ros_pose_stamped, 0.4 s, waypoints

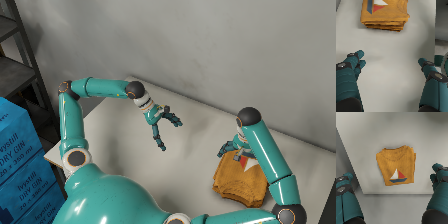R 432 -261 261, 9 0 -100, -13 99 -1, 126, tips 0 -91 135, 12 90 136, -12 90 136. L 431 65 201, 13 -56 -82, -98 -21 -1, 120, tips 0 69 145, 12 -68 147, -12 -68 146. Camera -362 -589 1327, 55 46 -70, 60 -80 -5
right_pose: {position: {x: 0.4315, y: -0.2605, z: 0.2609}, orientation: {x: -0.064, y: 0.997, z: -0.001, w: 0.043}}
right_gripper: {position: 0.1261}
right_thumb: {thumb_x: 0.0000, thumb_y: -0.0912, thumb_z: 0.1351}
right_index: {index_x: 0.0115, index_y: 0.0897, index_z: 0.1364}
right_middle: {middle_x: -0.0115, middle_y: 0.0900, middle_z: 0.1363}
left_pose: {position: {x: 0.4308, y: 0.0647, z: 0.2005}, orientation: {x: 0.739, y: -0.602, z: 0.238, w: 0.188}}
left_gripper: {position: 0.1200}
left_thumb: {thumb_x: 0.0000, thumb_y: 0.0694, thumb_z: 0.1455}
left_index: {index_x: 0.0115, index_y: -0.0678, index_z: 0.1468}
left_middle: {middle_x: -0.0115, middle_y: -0.0676, middle_z: 0.1463}

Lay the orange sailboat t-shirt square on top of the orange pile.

right_pose: {position: {x: 0.4312, y: -0.2620, z: 0.2611}, orientation: {x: -0.064, y: 0.997, z: -0.002, w: 0.042}}
right_thumb: {thumb_x: 0.0000, thumb_y: -0.0914, thumb_z: 0.1349}
right_index: {index_x: 0.0115, index_y: 0.0896, index_z: 0.1362}
right_middle: {middle_x: -0.0115, middle_y: 0.0896, middle_z: 0.1358}
left_pose: {position: {x: 0.4298, y: 0.0653, z: 0.2017}, orientation: {x: 0.738, y: -0.604, z: 0.236, w: 0.187}}
left_thumb: {thumb_x: 0.0000, thumb_y: 0.0693, thumb_z: 0.1455}
left_index: {index_x: 0.0115, index_y: -0.0679, index_z: 0.1465}
left_middle: {middle_x: -0.0115, middle_y: -0.0672, middle_z: 0.1470}
